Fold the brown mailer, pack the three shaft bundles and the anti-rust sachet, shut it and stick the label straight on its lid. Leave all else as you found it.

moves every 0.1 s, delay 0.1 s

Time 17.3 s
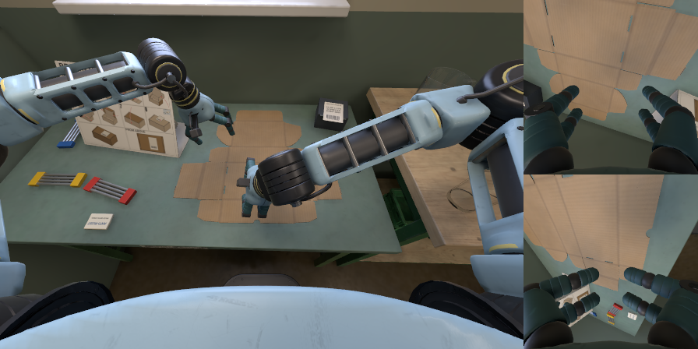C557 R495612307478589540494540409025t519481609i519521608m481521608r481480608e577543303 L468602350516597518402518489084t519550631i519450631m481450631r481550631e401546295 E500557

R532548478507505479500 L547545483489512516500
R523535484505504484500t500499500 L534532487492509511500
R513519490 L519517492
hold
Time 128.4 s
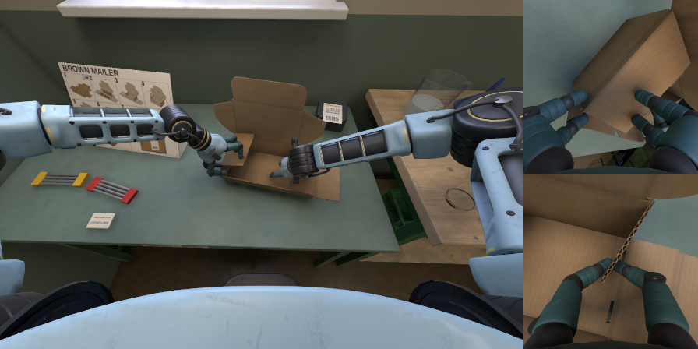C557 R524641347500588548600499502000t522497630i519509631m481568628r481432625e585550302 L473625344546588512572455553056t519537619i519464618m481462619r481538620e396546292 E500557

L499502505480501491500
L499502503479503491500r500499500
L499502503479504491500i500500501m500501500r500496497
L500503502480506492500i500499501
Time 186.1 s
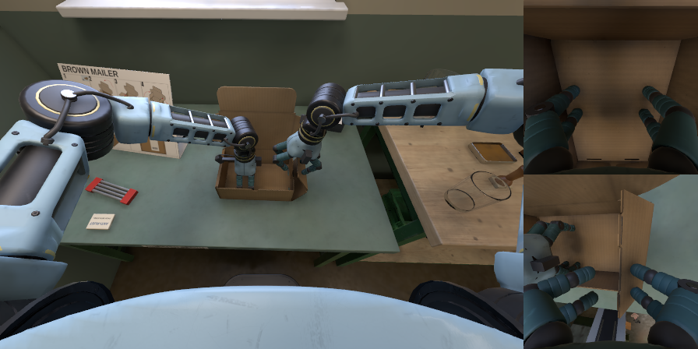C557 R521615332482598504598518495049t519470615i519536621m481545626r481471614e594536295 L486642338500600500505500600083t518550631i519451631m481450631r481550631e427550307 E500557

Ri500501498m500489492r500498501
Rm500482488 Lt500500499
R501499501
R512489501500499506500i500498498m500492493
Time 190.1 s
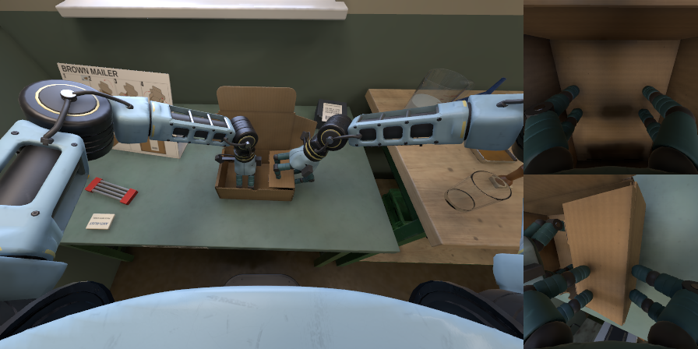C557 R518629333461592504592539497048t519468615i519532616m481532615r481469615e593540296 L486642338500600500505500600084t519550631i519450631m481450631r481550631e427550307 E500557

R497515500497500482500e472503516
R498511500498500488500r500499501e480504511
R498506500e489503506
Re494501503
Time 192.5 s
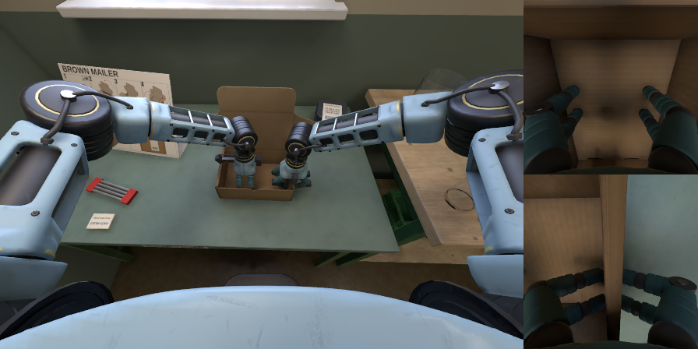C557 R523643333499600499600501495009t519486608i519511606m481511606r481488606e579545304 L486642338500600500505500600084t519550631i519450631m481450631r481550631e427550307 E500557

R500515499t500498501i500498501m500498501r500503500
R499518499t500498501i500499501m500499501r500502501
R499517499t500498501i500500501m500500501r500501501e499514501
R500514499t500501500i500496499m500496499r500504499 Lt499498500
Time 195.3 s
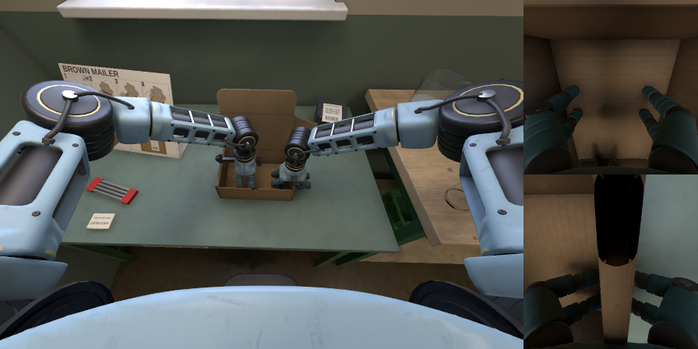C557 R523646333500600500600500496013t519486607i519515607m481515607r481486607e579549305 L486642338500600500505500600084t519550631i519450631m481450631r481550631e428550307 E500557

R502487499t500490502i500513502m500513502r500490501 L498472502
R501467500t500492502i500509502m500509502r500491502 L498451504i500498500r500498500
R501448498i500503501m500503501 L497438502500500500500t499500500i500501500m500501500r500499500
R502435496500500502500m500501501 L492437495i500502500r500501500
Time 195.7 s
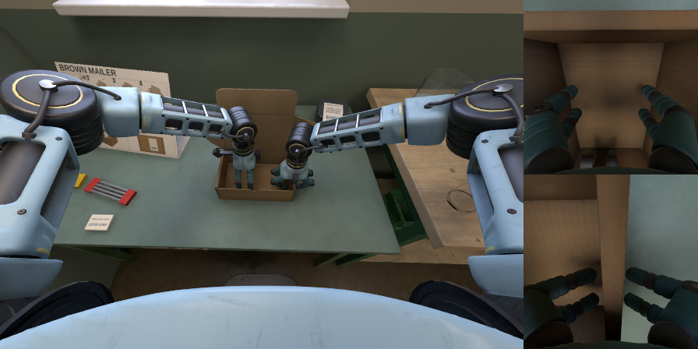C558 R523636331500600500600500496033t519476609i519525609m481525609r481476609e582543301 L485628337500600500505500600085t519549632i519448631m481449631r481549631e424543304 E500557

R504432494500500505500 L483442490r500501500
R507433493500500509500e533472478 L471451484
R509437493500500512500e537478474 L464461479
R508455494500500510500e530486478 L470475482
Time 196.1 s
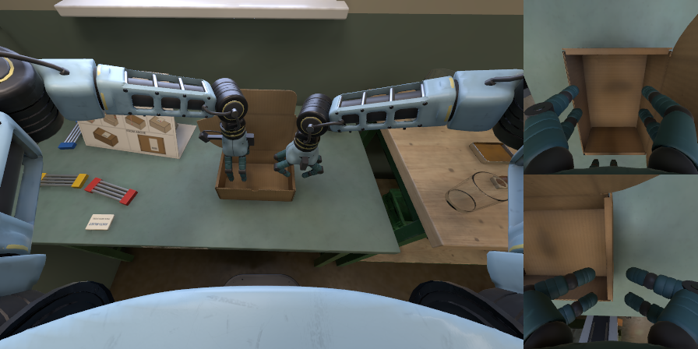C557 R525615330490599501599510495033t519475609i519525609m481525609r481475610e592534295 L477613333500600500505500600084t518549632i519449631m481450631r481550631e414535300 E500557

R504474495
R502491497499500503500 L493496494
hold
hold
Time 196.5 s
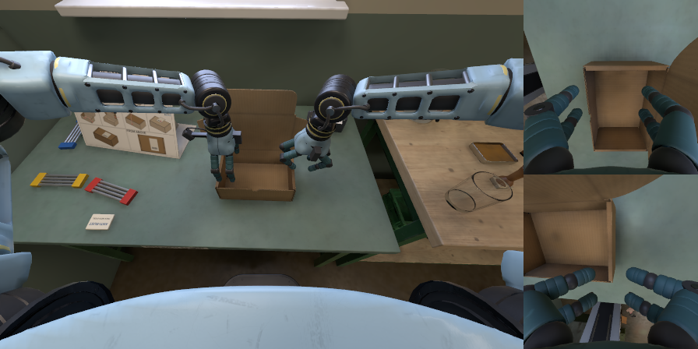C557 R526611329486599501599514495033t519475609i519525609m481525609r481475610e596533292 L474611332500600500505500600084t518549632i519449631m481450631r481550631e409533297 E500557

hold
hold
hold
R500499497 L499500497
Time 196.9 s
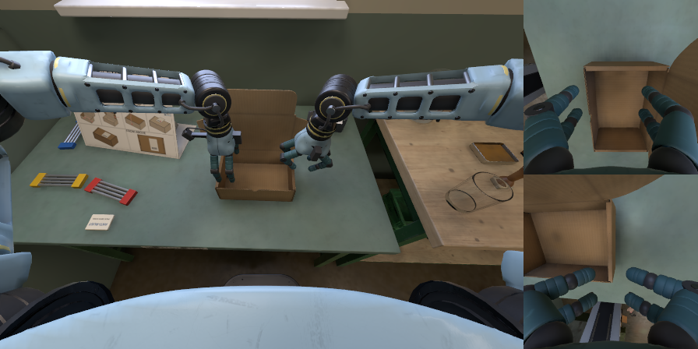C557 R526611329486599500599514495033t519475609i519525609m481525609r481475610e596533291 L474611331500600500505500600084t518549632i519449631m481450631r481550631e409533297 E500557

L498500497
hold
R500500498
R500500498
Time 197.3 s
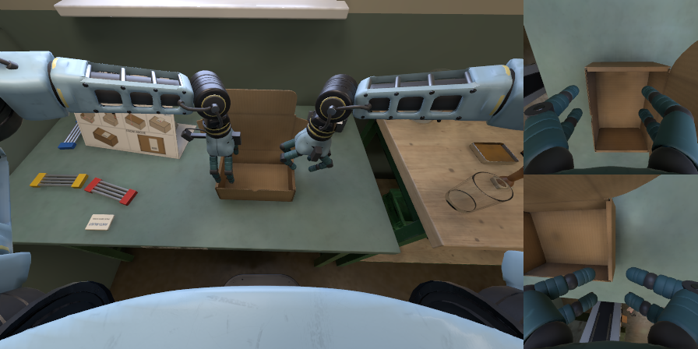C557 R526610329486599500599514495033t519475609i519525609m481525609r481475610e596533291 L473611331500600500505501600084t518549632i519449631m481450631r481550631e409533297 E500557

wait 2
Lt500501499
Lt500504500i500498501m500497501r500503501
Lt500509501i500492501m500492501r500508501
Lt500513500i500487500m500487500r500513500
Lt500512499i500487499m500488499r500513499
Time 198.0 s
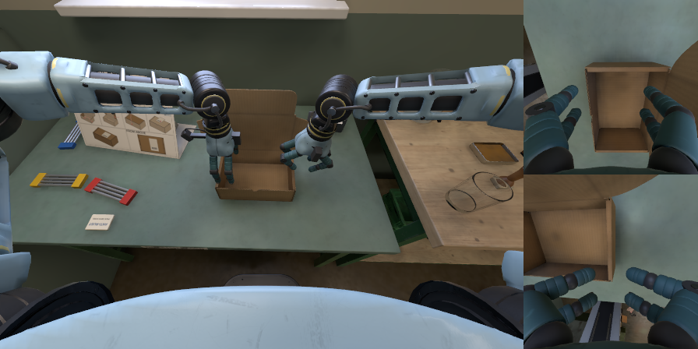C557 R526610329486599500599514495033t519475609i519525609m481525609r481475610e597533291 L473611331500600499505501600096t518557632i519445632m481445632r481555632e409533297 E500557

Lm500492499
hold
hold
hold
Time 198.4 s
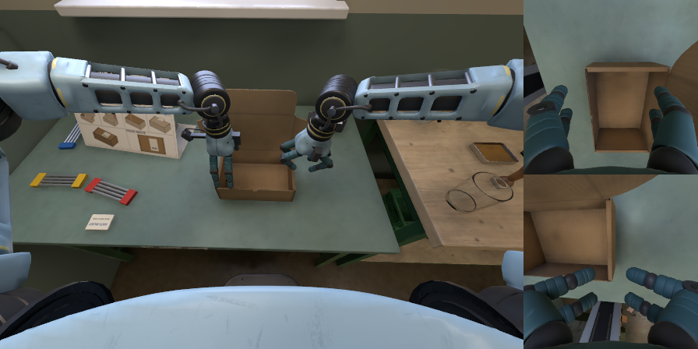C557 R526610329486599500599514495033t519475609i519525609m481525609r481475610e597533291 L473611331500600499505501600112t518566631i519434631m481434631r481566631e409533297 E500557

R515485490 L478501498500502500500t500492500i500508500m500508500r500492500
R530471480 L455503497500503500500t500487500i500513500m500513500r500488500
R543459472 L436505496500504500500t500488500i500512500m500512500r500488500e453505470
R544457469 L429506494500505500500t500488500i500512500m500512500r500489500e452507465
R533469477 L427507494500505500500t500495500i500505500m500505500r500490500e455508462
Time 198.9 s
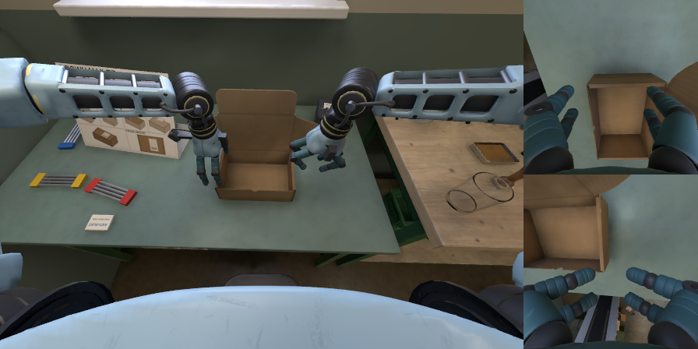C557 R537600322485599501599515495033t519475609i519525609m481525609r481475610e608531280 L457612330501600500509500600088t518551631i519447631m481448631r481553631e396534289 E500557

R518483487 L427507495500505501500t500495500i500505500m500505500r500496500
L427507495500505501500i500504500m500504500r500496500
L427507496500505501500t500494501i500509501m500509501r500493501
L427507495500505501500t500499500i500502500m500502500r500498500e470521458
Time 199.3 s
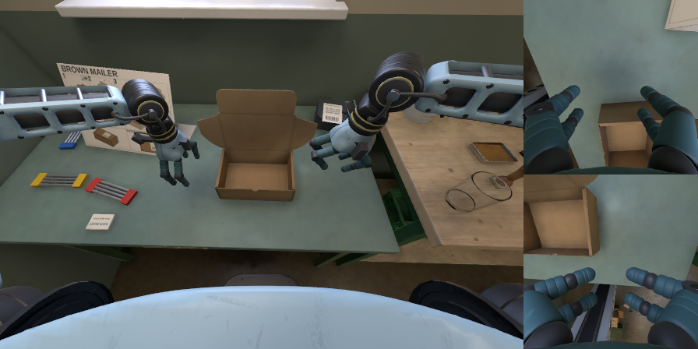C557 R541596319485599501599515495033t519475609i519525609m481525609r481475610e612531275 L436614329501600500514500599078t518547631i519452631m481453631r481547631e383538275 E500557

L427506494500505501500
L427506494500505501500
L427506495500505501500
R501500499 L427507495500506501500
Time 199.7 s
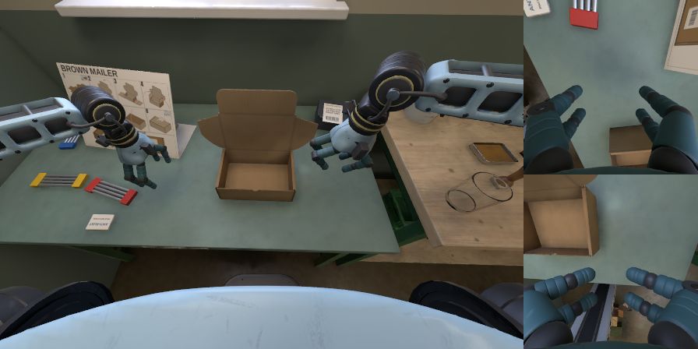C557 R541596319486599500599514495033t519475609i519525609m481525609r481475610e612531275 L413616328501600500520500598076t518546631i519454631m481454631r481546631e375545262 E500557

L427507495500506501500
L427507494500505502500
L427506495500505502500
L428506495500505502500
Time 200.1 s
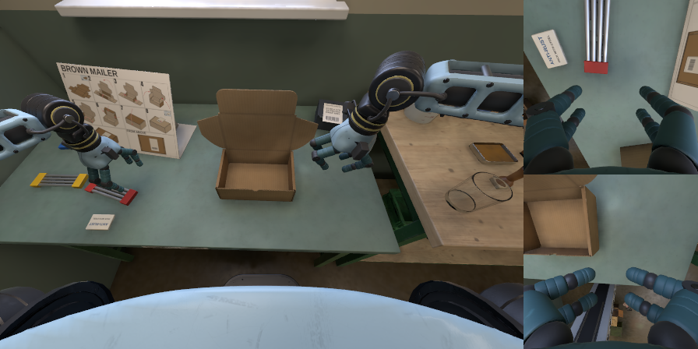C557 R542596319486599500599514495033t519475609i519525609m481525609r481475610e612531275 L387619327501600500526500596076t518546631i519454631m481454631r481546631e372549253 E500557

L431505495500505501500
L450504496
hold
L490500499
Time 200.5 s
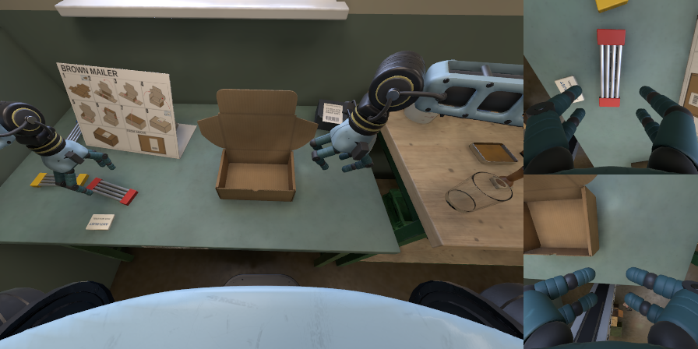C557 R542596319486599500599514495033t519475609i519525609m481525609r481475610e612531275 L370621326501600500530500595076t518546631i519454631m481454631r481546631e372550251 E500557

hold
hold
hold
hold
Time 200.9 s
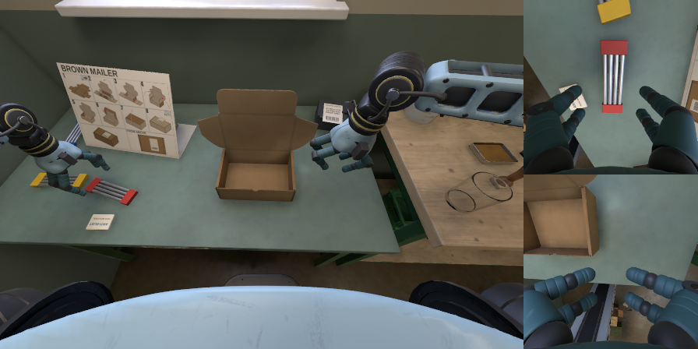C557 R542596319486599500599514495033t519475609i519525609m481525609r481475610e612531275 L369621326500600500531500595076t518546631i519454631m481454631r481546631e372550251 E500557

hold
R502499500 L502498500
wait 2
L502499500
hold
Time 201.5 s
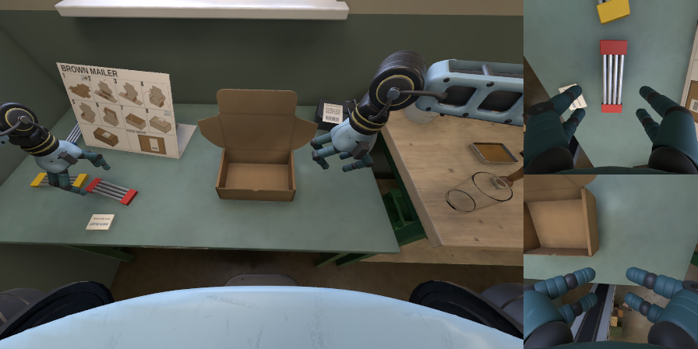C557 R542596319486599500599514495033t519475609i519525609m481525609r481475610e612531275 L369620326500600500531500595076t518546631i519454631m481454631r481546631e372550251 E500557

hold
hold
L513511496
L525524493
L534534490
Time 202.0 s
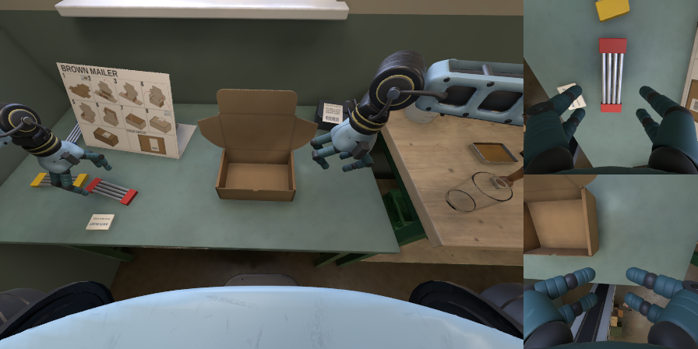C557 R542596319486599500599514495033t519475609i519525609m481525609r481475610e612531275 L372623325500600500530500595077t518546631i519454631m481454631r481546631e372550251 E500557

L536538489
L528538491
L518537494
L509532496
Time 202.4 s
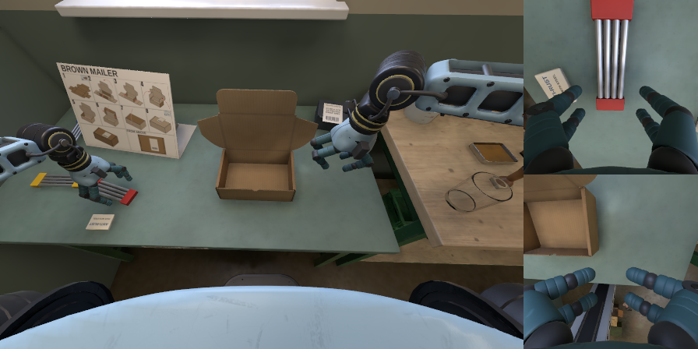C557 R542596319486599500599514495033t519475609i519525609m481525609r481475610e612531275 L381636323500600500531501595077t518546631i519454631m481454631r481546631e372551253 E500557

L504526498
L502516498
hold
hold
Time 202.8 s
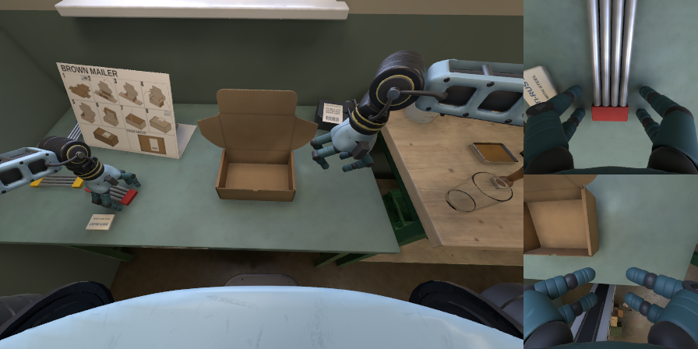C557 R542596319486599500599514495033t519475609i519525609m481525609r481475610e612531275 L382643322500600500531500595077t518546631i519454631m481454631r481546631e373552255 E500557

hold
Lt500494500i500506500m500506500r500495500
Lt500488500i500512500m500512500r500489500
Lt500488500i500512500m500512500r500489500
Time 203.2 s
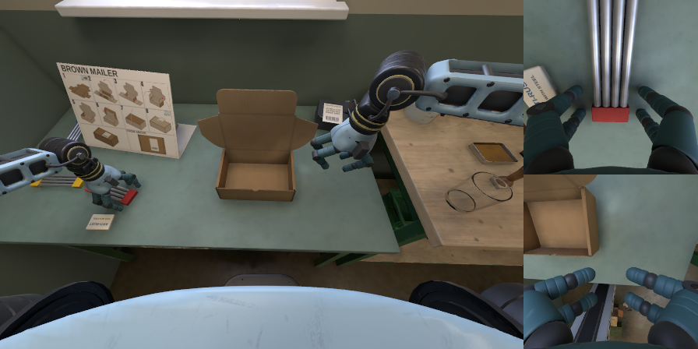C557 R542596319486599500599514495033t519475609i519525609m481525609r481475610e612531275 L382643323500600500531500595066t518540631i519458631m481459631r481543631e373552255 E500557

Lt500488500i500512500m500512500r500488500
Lt500489500i500512500m500512500r500488500
Lt500495500i500505500m500499500r500489500
Lt500501500m500498500r500501500
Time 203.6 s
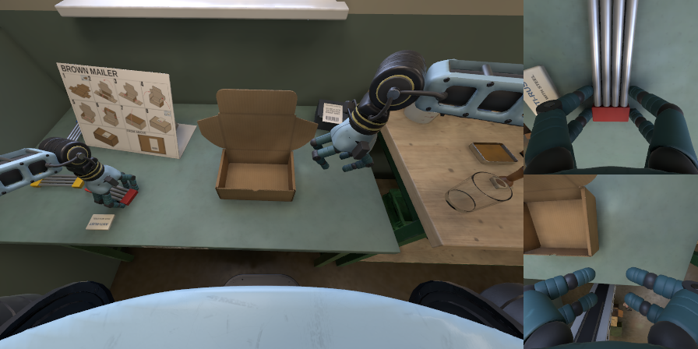C557 R542596319486599500599514495033t519475609i519525609m481525609r481475610e612531275 L382643323500600500531500595045t518530631i519469632m481465632r481533632e373552255 E500557

Lt500488497i500518496m500520496r500482496
Lt500477492i500535486m500539486r500466487
L500500499t500468487i500546477m500548477r500453478
Lr500454478
Lt500470488
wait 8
L500500499500500499500
L499499499498500493500
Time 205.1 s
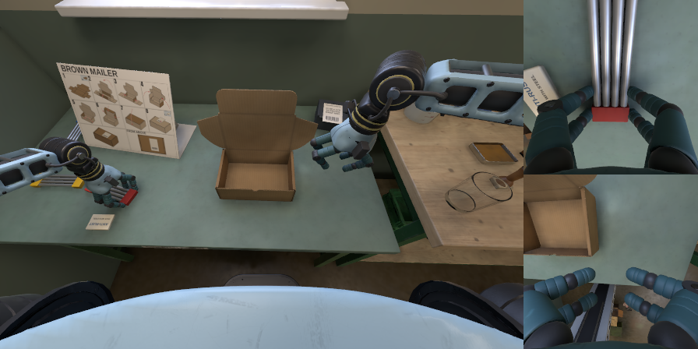C557 R542596319486599500599514495033t519475609i519525609m481525609r481475610e612531275 L382643323500600500531500595041t518528630i519471631m481468631r481531631e373552255 E500557

L498498499496500487500
L497497500494500482500
L497497500494500479500
L497497500493500478500
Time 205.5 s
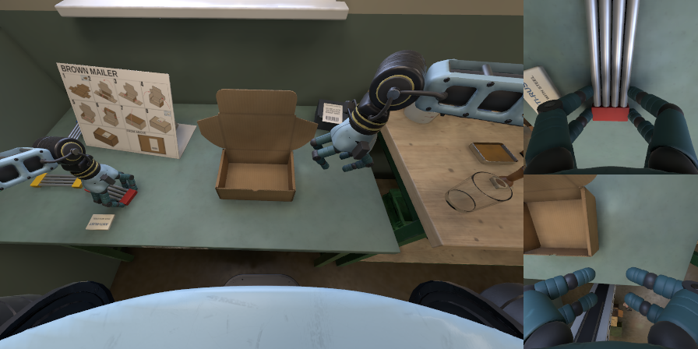C557 R542596319486599500599514495033t519475609i519525609m481525609r481475610e612531275 L382642323512599496531501595041t518528630i519471631m481468631r481531631e373552257 E500557

L497496501494500479500
L499492501496500484500
L500485501
L501474500t500473490i500541479m500546478
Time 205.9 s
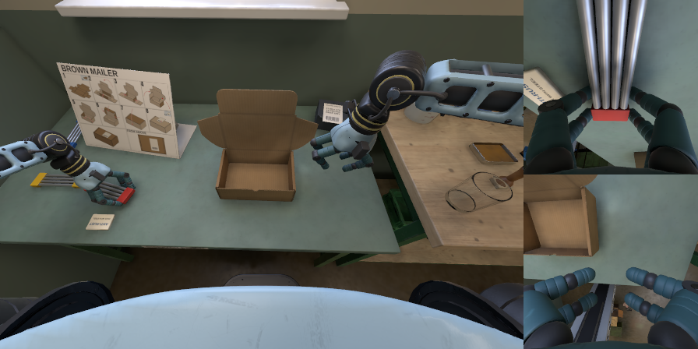C557 R542596319486599500599514495033t519475609i519525609m481525609r481475610e612531275 L381641323533594489531500595037t518526630i519473631m481468631r481531631e375553261 E500557

L501463499t500474490m500545478r500456479
L501456498t500474491i500540480m500544480r500457480
L504454499
L523463502500499501500
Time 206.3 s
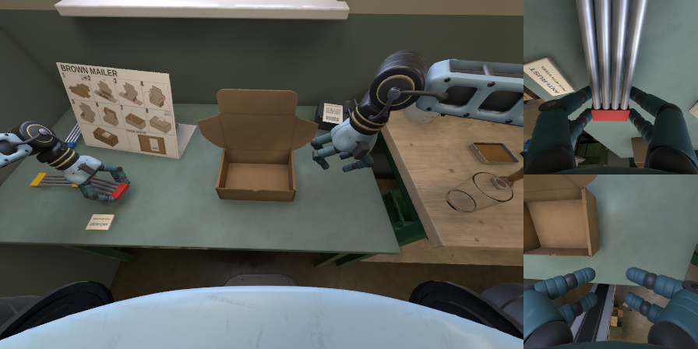C557 R542596319486599500599514495033t519475609i519525609m481525609r481475610e612531275 L382630323535593489531499595037t518527630i519473631m481468631r481531631e373551256 E500557

L544475505500497501500t500475491i500539481m500543480r500458481
L562485506500496501500
L570489507500496500500t500476491i500538481m500542481r500459481
L572490507500496500500i500538482r500459482
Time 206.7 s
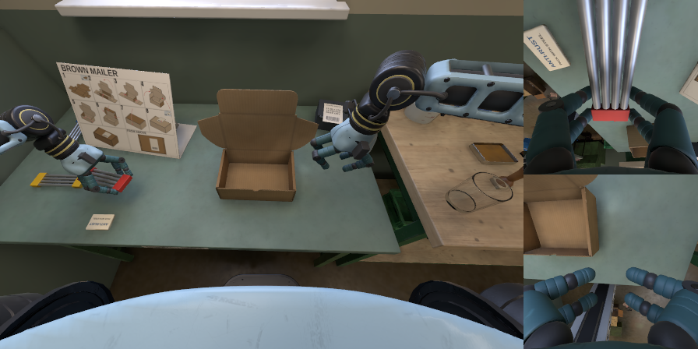C557 R542596319486599500599514495033t519475609i519525609m481525609r481475610e612531275 L395622324535593490528500596037t519527630i519473631m481468631r481531631e373550256 E500557

Re499500501 L572490507500495500500e506494519
L572490508500495500500e508493524
L572489508500495500500e510492527
L572490508500495500500e513493531
